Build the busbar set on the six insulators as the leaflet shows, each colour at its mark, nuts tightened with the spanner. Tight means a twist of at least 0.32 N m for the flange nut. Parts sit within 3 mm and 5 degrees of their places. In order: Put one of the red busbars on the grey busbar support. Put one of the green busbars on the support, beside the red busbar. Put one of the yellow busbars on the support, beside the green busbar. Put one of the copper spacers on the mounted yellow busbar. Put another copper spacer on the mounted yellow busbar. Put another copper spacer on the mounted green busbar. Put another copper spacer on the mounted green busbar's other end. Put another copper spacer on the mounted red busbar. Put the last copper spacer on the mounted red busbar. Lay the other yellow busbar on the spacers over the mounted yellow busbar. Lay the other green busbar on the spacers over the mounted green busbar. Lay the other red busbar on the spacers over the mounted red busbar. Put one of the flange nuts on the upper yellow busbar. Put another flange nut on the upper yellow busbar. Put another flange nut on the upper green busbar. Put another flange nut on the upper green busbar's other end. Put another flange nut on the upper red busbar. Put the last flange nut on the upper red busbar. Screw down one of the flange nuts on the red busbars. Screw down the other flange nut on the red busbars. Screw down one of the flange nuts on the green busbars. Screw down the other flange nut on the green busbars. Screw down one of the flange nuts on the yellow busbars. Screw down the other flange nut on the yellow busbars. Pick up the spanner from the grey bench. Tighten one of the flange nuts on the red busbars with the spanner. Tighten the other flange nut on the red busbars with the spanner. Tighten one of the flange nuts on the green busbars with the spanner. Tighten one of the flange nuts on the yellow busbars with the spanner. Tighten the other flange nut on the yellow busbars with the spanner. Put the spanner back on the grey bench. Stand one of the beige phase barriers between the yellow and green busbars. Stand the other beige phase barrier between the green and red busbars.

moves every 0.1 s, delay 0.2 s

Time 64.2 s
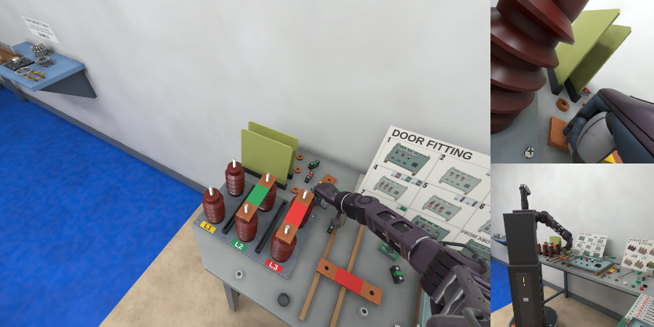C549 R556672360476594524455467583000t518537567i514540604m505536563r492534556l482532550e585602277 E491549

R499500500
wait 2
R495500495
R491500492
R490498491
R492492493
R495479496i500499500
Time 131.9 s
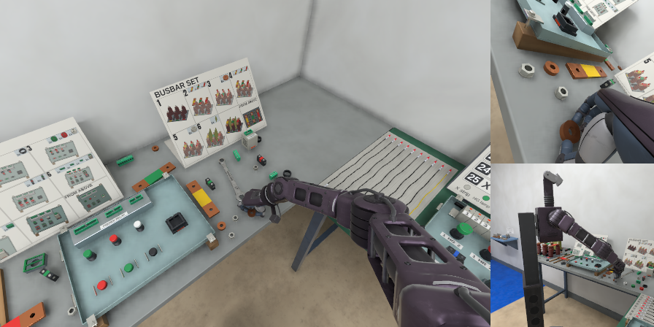C549 R505679351500600500407500536014t514520590i515556591m505537561r492534555l482533549e559597300 E491549

Rt501506498i501492497m500500497l500500498
R499497499t500506498r500500498
R499494499m500500497r500500498l500500498
R500490499m500500497r500500498
R500489499
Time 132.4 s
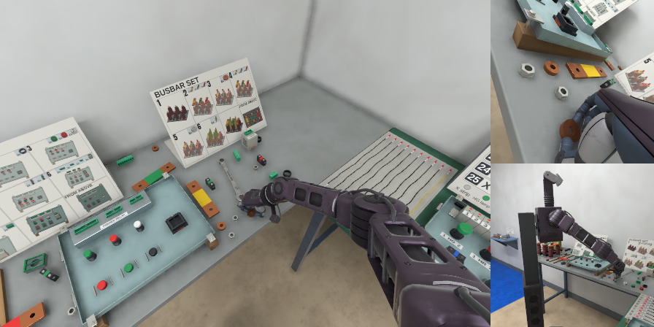C549 R504678351500600500407500536013t515521590i514556591m505537557r492534551l482533546e559597301 E491549

R499484500m500500498r500500498l500501498e509486507
R499477500
R499466500
R497456499m500501499r500501499l500501499
R491451498500501500500
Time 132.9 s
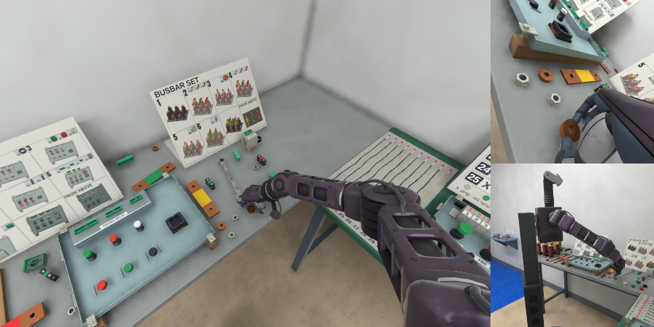C549 R505670351500600500407500536013t515521590i514556591m505537554r492533549l482534544e565589304 E491549

R482451498
R472454498499502499500
R465458498499502499500t499505498r500501499e488475514
R461460497500503500500
R461461497500503500500
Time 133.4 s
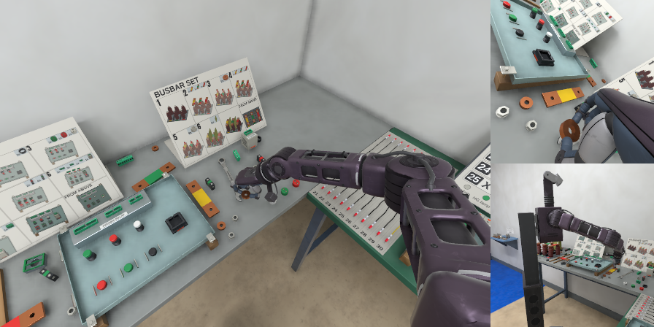C549 R497647351500600500408500538013t515521590i514556591m505538553r492534548l482535543e567575309 E491549

R460459497
R460460497500502500500
R464464497500503500500
R470470497
R481480498
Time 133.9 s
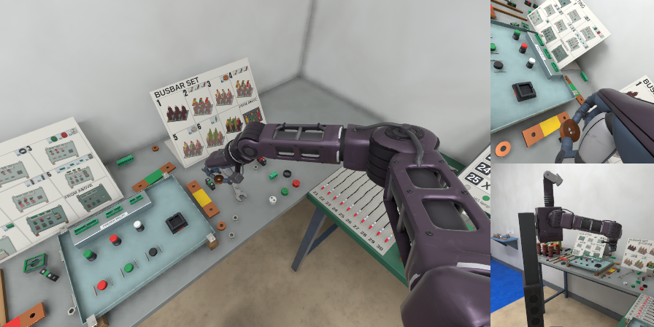C549 R478628350500600500409500542013t515521591i514556592m505538553r492535547l482535543e556566315 E491549

R491491499
hold
hold
R499500498
hold
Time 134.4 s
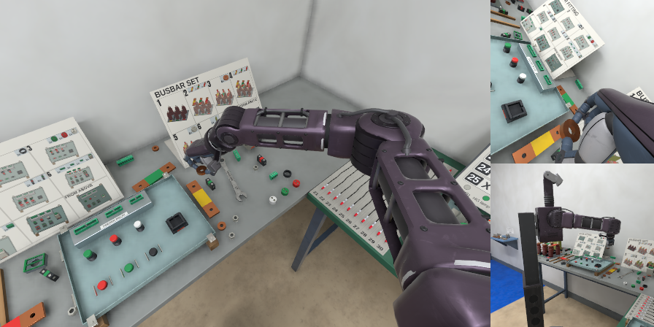C549 R471621350500600500410500543013t515521591i514556592m505538553r492535547l482535543e553564316 E491549

hold
B501504505
B502512515
B504522526
B506531537
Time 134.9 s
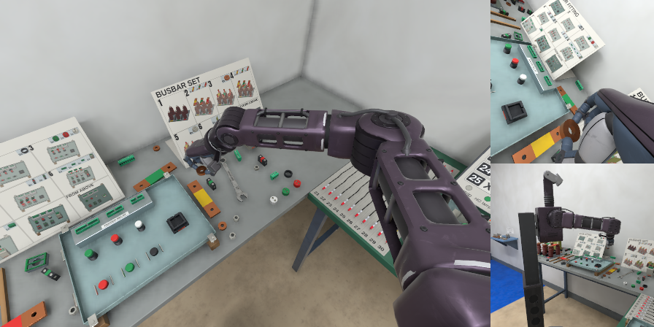C549 R470621350500600500410500543013t515521591i514556592m505538553r492535547l482535543e551564316 E491549

B507540547
B508547555
B508552562
B509558570
B509564576
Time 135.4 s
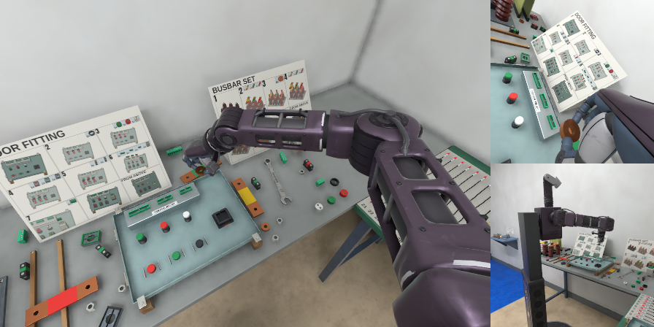C549 R471621349500600500410500543013t515521591i514556592m505538553r492535547l482535543e558564314 E491549

B509568580
B509569581
B509570584
B509569583
B509568581
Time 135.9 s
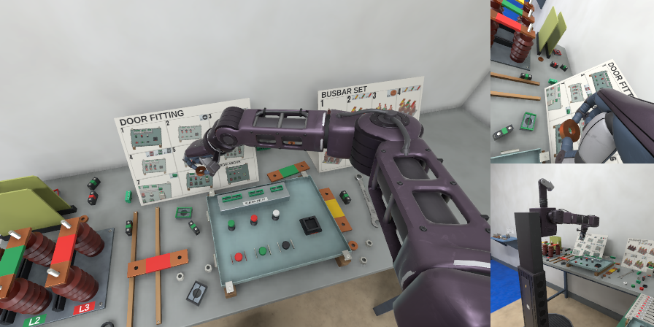C549 R471621349500600500410501543013t515521591i514556592m505538553r492535547l482535543e553564316 E491549

B509565577
B509561572
B508555567
B508550560
B507542551
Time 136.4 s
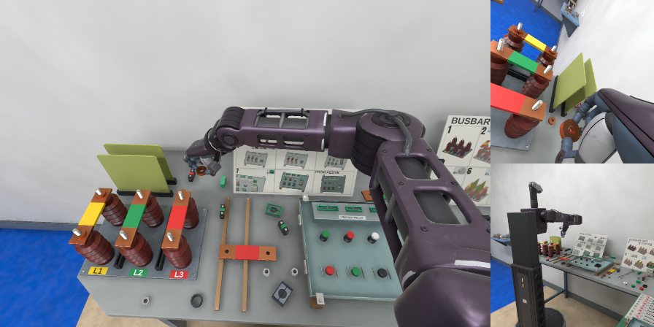C549 R471621349501600500410501543013t515521591i514556592m505538553r492535547l482535543e554564316 E491549

B506535541
B505526531
B503517521
B502508510
hold
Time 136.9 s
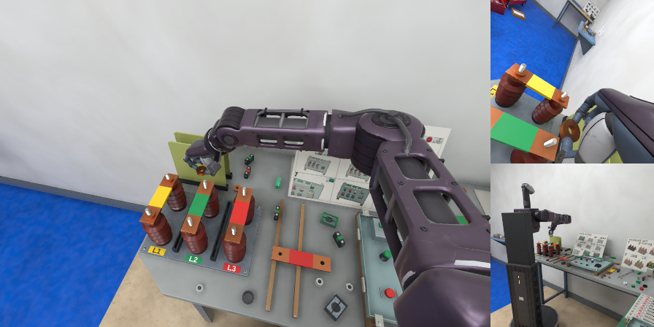C549 R472621349501600500410501543013t515521591i514556592m505538553r492535547l482535543e555564316 E491549

hold
hold
hold
hold
hold
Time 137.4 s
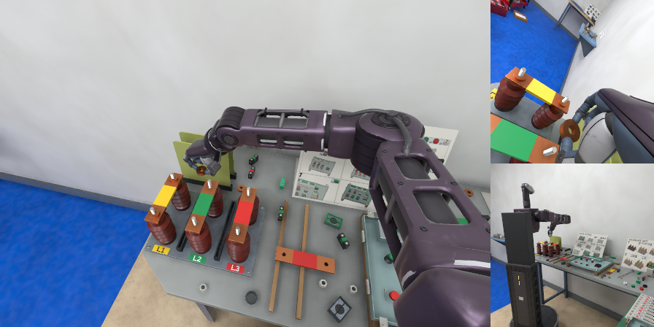C549 R471621350500600500410500543013t515521591i514556592m505538553r492535547l482535543e553564316 E491549

hold
hold
R503510502t498505498r499501500
R505520505
R507525506
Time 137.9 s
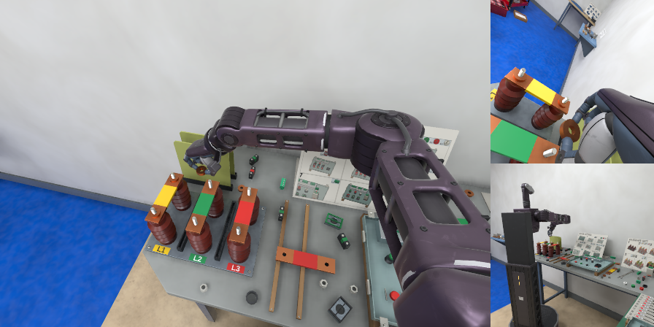C549 R471622350500600500410500543013t514521591i514556592m505538553r492535547l482535543e553565316 E491549

R506523505
R504520503
R501515500
R500508499
R499503499
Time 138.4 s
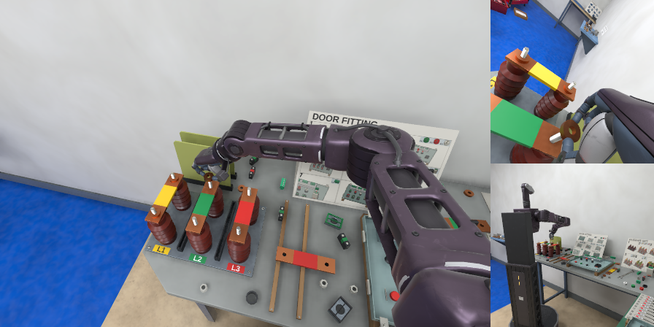C549 R474633353500600500410500543013t513521591i514556592m505538553r491536547l482535543e553571315 E491549

hold
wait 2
R499500498
R498502498
R499505498
R499507499
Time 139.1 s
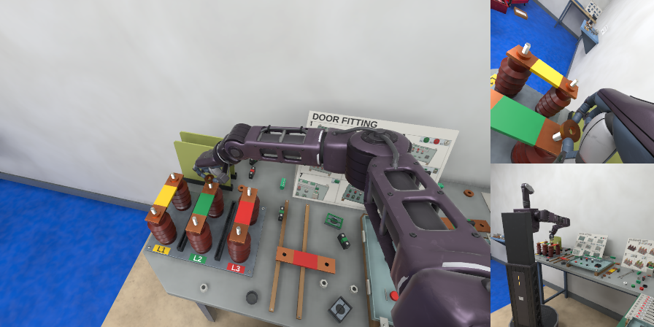C549 R474635353500600500410500543013t513521591i514556592m505538553r491536547l482535543e552572315 E491549

R499509499
R499511498
R499512498
R499512499
hold
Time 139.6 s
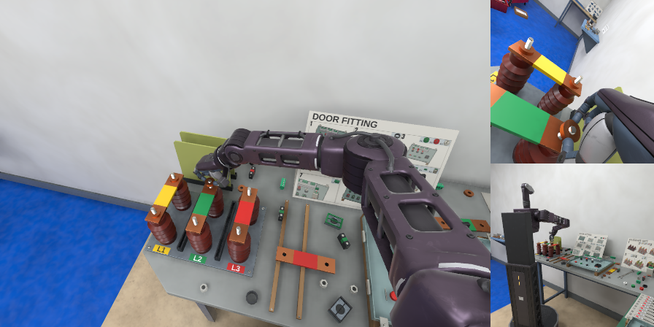C549 R474639352500600500410500543013t513521591i514556592m505538553r491536547l482535543e551575314 E491549

R499503499
R499500498t500504498i501493497
Rt500503499i501494498
hold
Rt500501499i500497499
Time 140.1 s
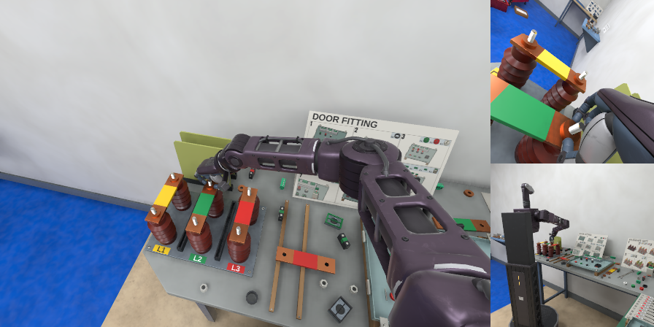C549 R474642353500600500410500543013t513521591i514556592m505538553r491536547l482535543e551576313 E491549

Rt500500499i500500499
Rt500498500i500502500
Rt499496500i499504500
Rt499492501i499508500m500500502r500500501l500500501
Rt499494500m500499506r500499504l500500503
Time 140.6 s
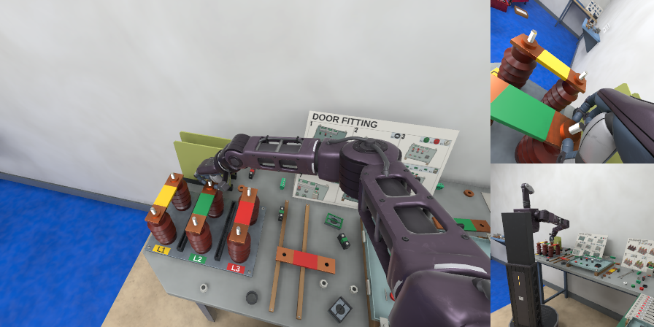C549 R474642352500600500410500543016t513520591i514558592m505538553r491536547l482535543e551576313 E491549

Rt500497500i499503500r500499503l500499503
Rm500499509r500499505l501498505
R499495499m500500508r500500503l501498503
R499484499r500500503l500500501e503489503
R499471499m500501504l500500501e507481504
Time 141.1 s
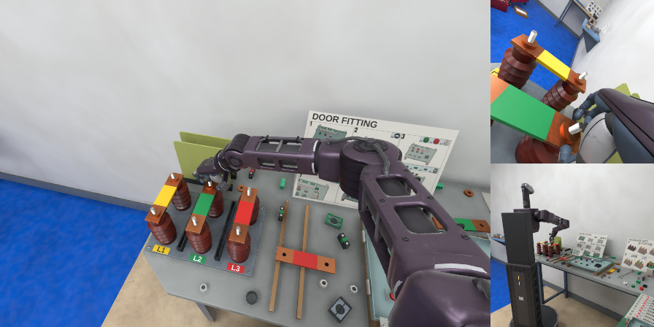C549 R474642352500600500410500543025t513513591i513565592m505536561r491534552l482533548e551576314 E491549

R499461498m500500499e508477505
R499458499r500500501l501499502e508476504
R499462499m500500497
R499473498r500499501
R499487498m500500499
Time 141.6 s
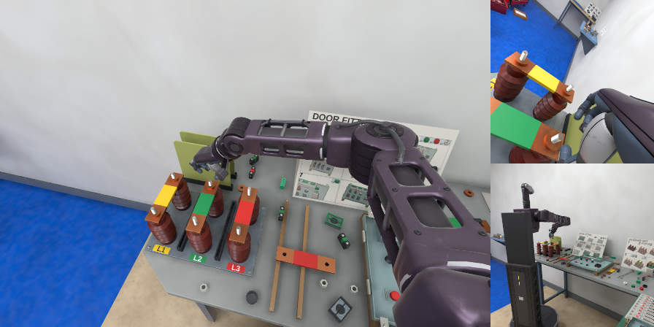C549 R474624353500600500410500543025t513513591i513565592m505537563r491535555l482533550e554566316 E491549

hold
hold
hold
hold
hold
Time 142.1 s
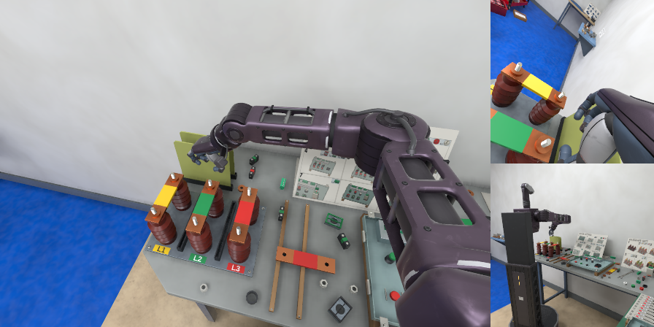C549 R474621352500600500410500543025t513513591i513565592m505537562r491534555l482532550e555564316 E491549

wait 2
B500499498
B499497491
B498494481
R501500498501500501500 B496491470
R501499498 B495489460
B494486450
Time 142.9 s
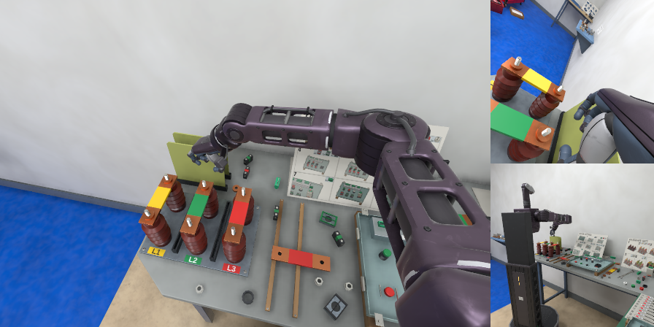C549 R475621352500600500410500543025t513513591i513565592m505537562r491534555l482532550e553564316 E491549

B493484443
B492481435
B491480429
B491479424
B490478421
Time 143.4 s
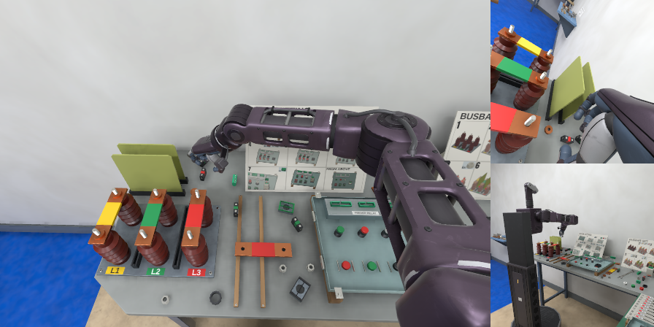C549 R474621352500600500410499543025t513513591i513565592m505537562r491534555l482532550e555564315 E491549

B490476417
B489476417
B489477418
B489477418
B490478422
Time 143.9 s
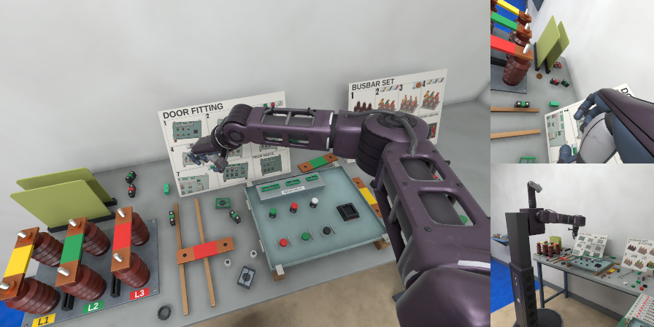C549 R474621352499600500410499543025t513513591i513565592m505537562r491534555l482532550e551564317 E491549

B491479426
B492481432
B493483438
B493485446
B494487455
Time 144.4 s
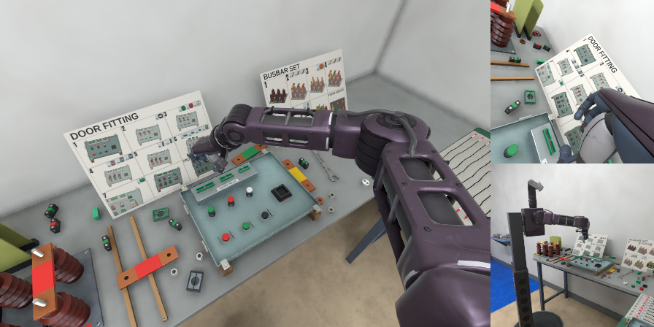C549 R474621352499600500410499543025t513513591i513565592m505537562r491534555l482532550e554564316 E491549

B496489465
B498493475
B499496486
hold
R498500499
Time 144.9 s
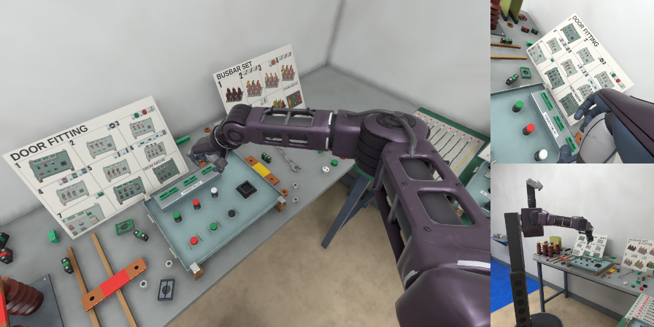C549 R474621352499600500410499543025t513513591i513565592m505537562r491534555l482532550e554564316 E491549

hold
hold
hold
R512507503500504500500
R526515507500509500500
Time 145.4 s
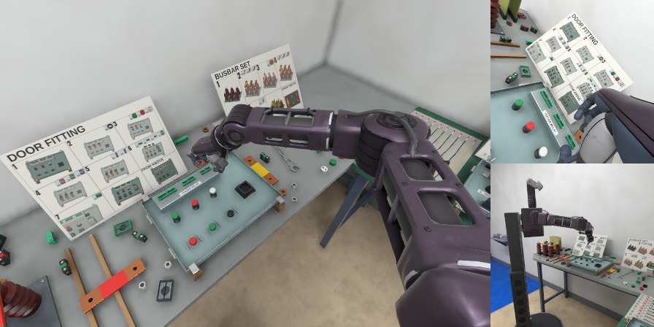C549 R474621352499600501410499543025t513513591i513565592m505537562r491534555l482532550e555564316 E491549

R538521511500513500500
R544524513500514500500
R546526514500515499500
R546527513500516499500
R546526513500516500500e522508488
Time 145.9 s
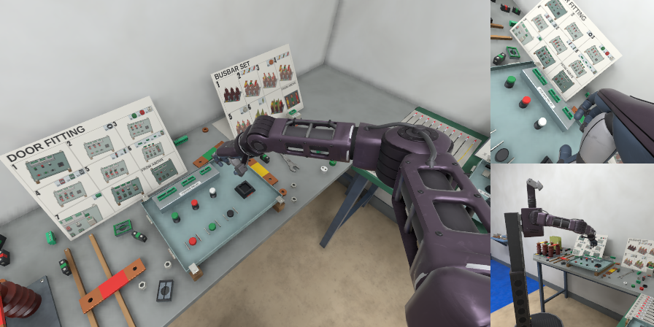C549 R492632358500600500421500561025t513513591i513565592m505537562r491534555l482532550e566569311 E491549

R546526514500516500500
R546526514500515499500
R546527514500515499500
R547527514500515500500
R544526513501515500500
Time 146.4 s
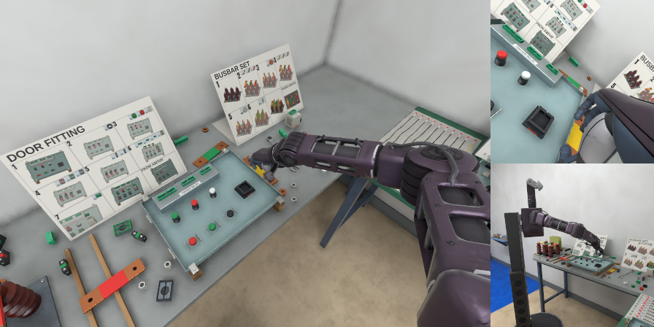C549 R516645366500600500440500580025t513513591i513565592m505537562r491534555l482532550e575575306 E491549

R537527511501513499500
R526528508500509499500
R514530504500505500500
R507530502
R502529500
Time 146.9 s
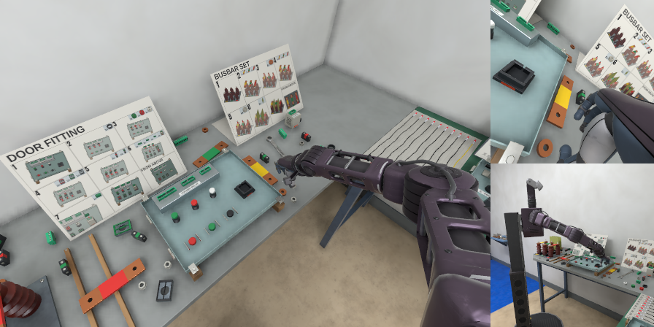C549 R532659371500600499456500590025t513513591i513565592m505537562r491534555l482532550e575582303 E491549

R500525499e484512502
R499516499
hold
R499500499500501500500
hold
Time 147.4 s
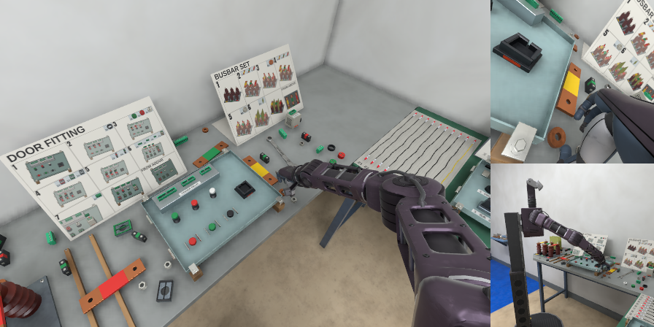C549 R533670371500600500456500590025t513513591i513565592m505537562r491534555l482532550e569587303 E491549

hold
hold
hold
R500509499
R500519499
R500523498
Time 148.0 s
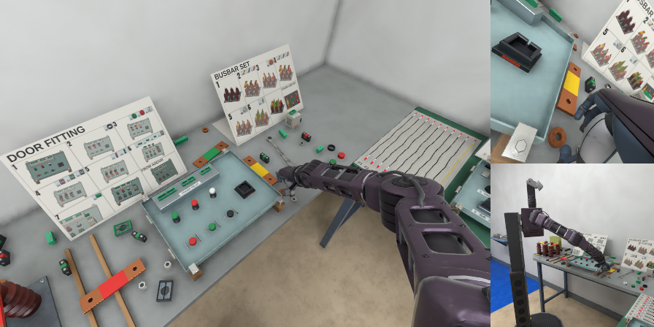C549 R533671371500600500457500590025t513513591i513565592m505537562r491534555l482532550e568588303 E491549

R499519498
R499510499
R500504499
hold
Ri500501500
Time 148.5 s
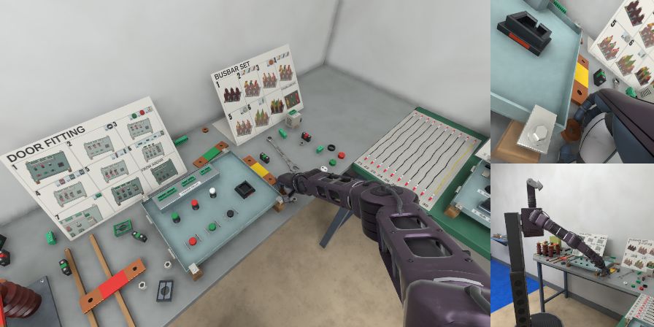C549 R533679371500600500457500590025t513513591i513564592m505537562r491534555l482532550e562593302 E491549

hold
Rt501505500i501495500
hold
hold
Ri500495500
Ri500495500
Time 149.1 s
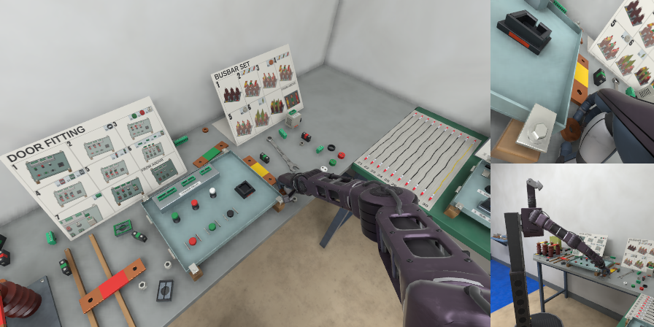C549 R533679371500600500457500590018t514518591i514560591m505537562r491534555l482532550e562593302 E491549

Rt500503499i500495500
Rt501504499i501495500
Rt500500499i500499500
Rt500502499i500497499m500500499r500500499l500500499
Rt500505499i501495498m500500497r500500497l500500498
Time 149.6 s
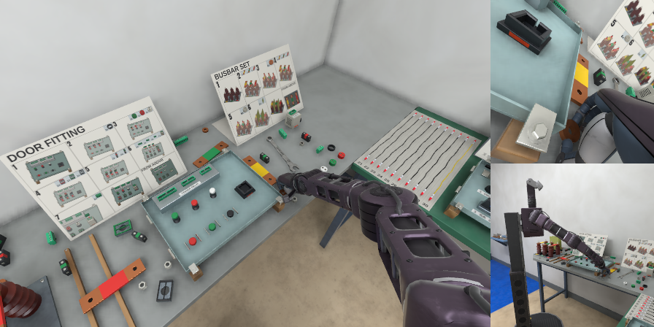C549 R533679371500600500457500590014t514519590i515555592m505537562r491534555l482532550e562593302 E491549

Rt500506498i501494497l501500498
R499499499m500500497r500500498l501500498
Rt500506498i501492497m500500497r500500498l501501498
Rr500500498
R499497499m500500497r500500498l500500498
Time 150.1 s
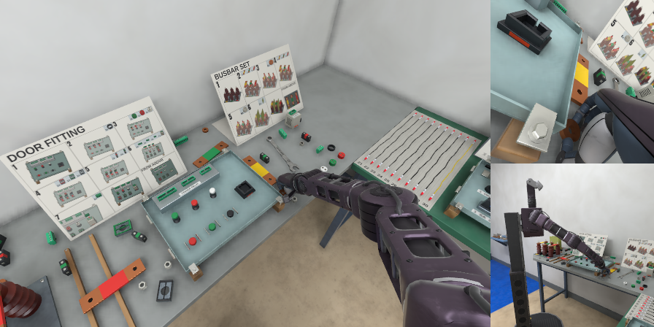C549 R533679371500600500457500590012t514521591i514555591m505537558r492534552l483533547e562593302 E491549

R499493499
R499490499m500500498r500500498l500500498
R499489499m500500498r500501498
R500485499e512487504
R499477499e516482504
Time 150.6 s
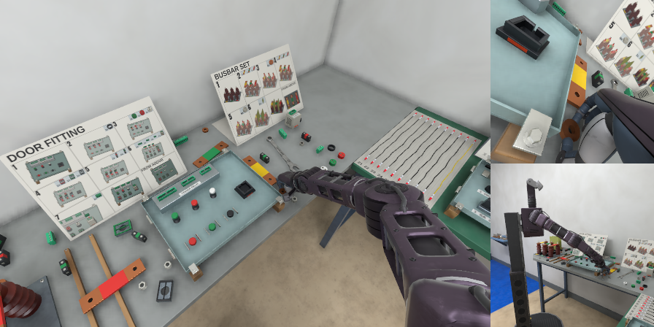C549 R533676371500600500457500590012t514521591i514555592m505537554r492534549l482533545e565591303 E491549

R498467499m500501499r500501498l500501499
R496457498500499500500
R490451497
R481453495500498500500
R470459493500497500500
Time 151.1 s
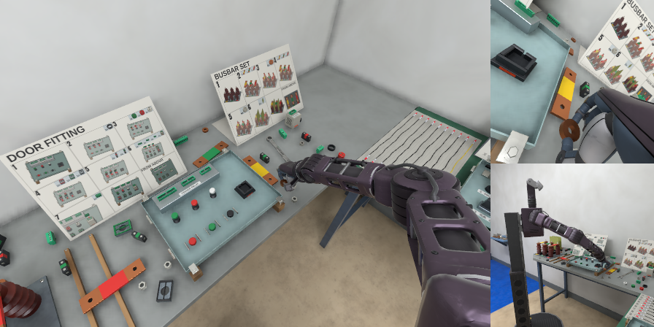C549 R532659371500600500456500590013t514521591i514555592m505538553r492535547l482534543e575580303 E491549

R461464491500497500500
R456466490500496500500
R455467490500496500500e488488511
R455468490500496500500e484487513
R455468490500496500500e482487513
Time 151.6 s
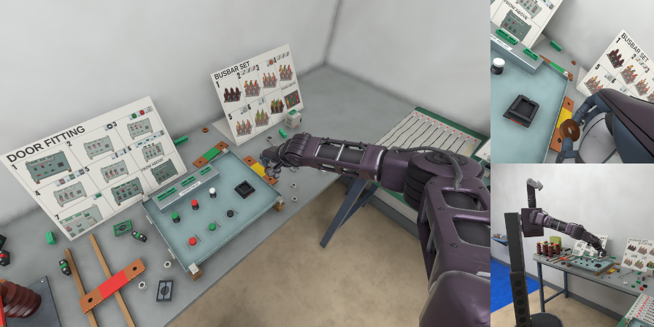C549 R514641367500600500451500587013t514521591i514555592m505538553r492535547l482534543e574574306 E491549

R455468490500496500500
R455467490500496500500
R459470491500496500500
R467476493499497500500
R479484495
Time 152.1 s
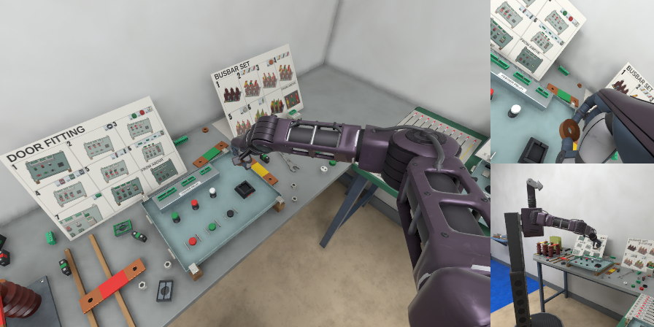C549 R492625363500600501445500584013t514521591i514555592m505538553r492535547l482534543e564568312 E491549

R490492497500499500500
hold
hold
hold
B499502505
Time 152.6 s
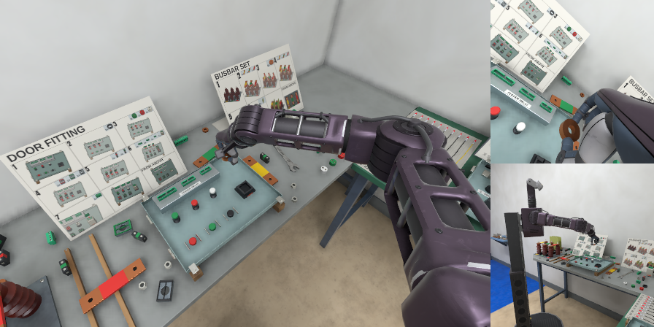C549 R487621362500600500444500583013t514521591i514555592m505538553r492535547l482534543e560566314 E491549

B496505514
B493510526
B490514536
B488517546
B485520554
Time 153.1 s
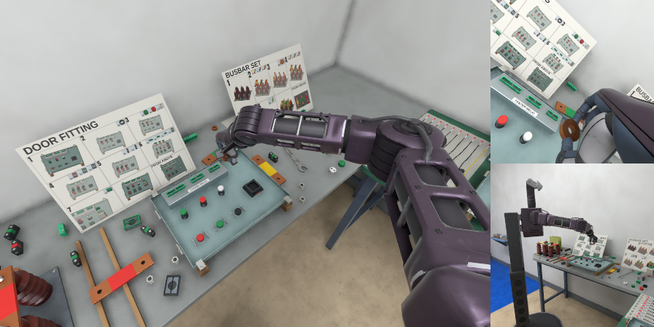C549 R486621362500600500444500583013t514521591i514555592m505538553r492535547l482534543e560566314 E491549

B483522561
B480525569
B479526574
B478528578
B477529582
